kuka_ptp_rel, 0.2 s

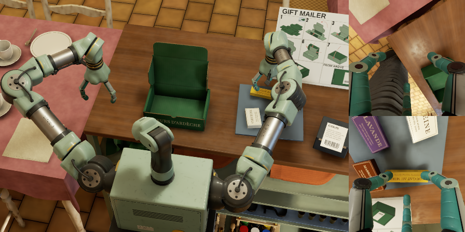R joints 107 24 -126 47 -89 97 113, 652 -294 74, 0 0 -100, 60 80 0, 69, tips 0 -43 147, 37 21 147, -36 21 146. L joints 137 54 -126 108 -97 104 12, 435 320 173, 0 -1 -100, 100 0 0, 99, tips 0 58 147, 50 -29 147, -50 -29 147. Torso joints 292. Base. Camera -684 -191 1555, 60 13 -79, 18 -98 -3

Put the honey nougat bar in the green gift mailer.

R: PTP_REL {A1 -1.15, A2 1.15, A3 0.49, A4 2.45, A5 -0.27, A6 -2.55, A7 2.43}
R: GRIP(69.0)
